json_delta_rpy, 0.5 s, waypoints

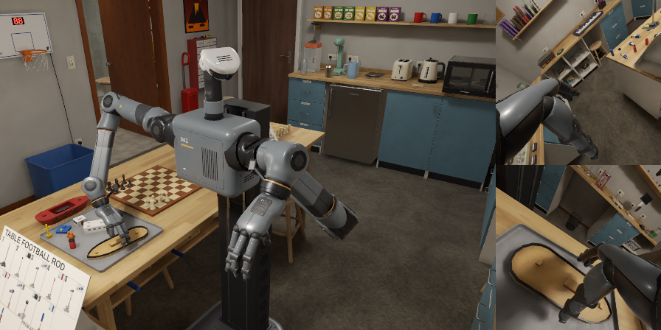R 287 -323 45, 1 -2 -100, 7 100 -1, 96, tips 17 -11 123, 29 104 124, 6 105 125, -13 40 66. L 418 440 404, 0 0 -100, -100 0 0, 96, tips 17 13 122, 29 -106 123, 6 -107 125, -18 -107 121. Base. Camera 938 838 914, -72 -56 -42, -62 79 0

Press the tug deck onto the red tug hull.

{"right": {"position": {"x": 9.6, "y": -2.5, "z": -3.9}, "rotation": {"roll": 0.0, "pitch": 0.0, "yaw": -0.5}, "thumb": {"thumb_x": -0.1, "thumb_y": 0.1, "thumb_z": 0.0}, "index": {"index_x": 0.1, "index_y": 0.3, "index_z": 0.7}, "middle": {"middle_x": 0.0, "middle_y": 0.3, "middle_z": -0.1}, "ring": {"ring_x": -0.1, "ring_y": 0.0, "ring_z": -0.7}}, "left": {"position": {"x": 0.0, "y": -0.1, "z": 0.0}}}
